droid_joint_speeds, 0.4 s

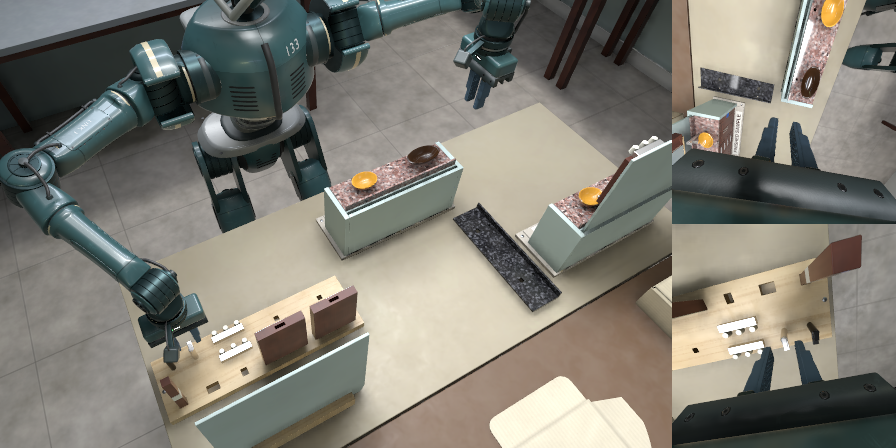R joints 100 61 -116 91 -85 73 -151, 478 -370 104, 0 0 -100, 0 -100 0, 30. L joints 126 65 -96 100 111 -113 -51, 398 342 380, 0 -1 -100, -100 0 0, 18. Torso joints 383. Base. Camera 967 -293 1039, -52 28 -81, 48 88 0

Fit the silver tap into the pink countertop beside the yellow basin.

[-0.18, -0.05, -0.02, -0.08, -0.06, -0.18, 0.00, 0.72, 0.00, 0.00, 0.00, 0.00, 0.00, 0.00, 0.00, 0.84, 0.000, 0.000, 0.000, 0.000]
